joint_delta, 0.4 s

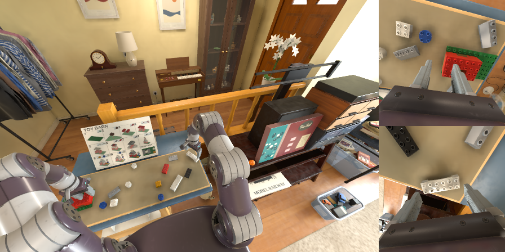R joints 2 43 27 76 0 33 56, 512 -201 72, 1 0 -100, 84 54 0, 94. L joints 35 34 28 86 0 32 -33, 403 425 99, -1 0 -100, -3 100 0, 44. Torso joints 741. Base. Camera 22 -23 821, 69 -21 -69, -29 -96 0

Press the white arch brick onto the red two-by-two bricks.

R496519511496500474504500 B500500500
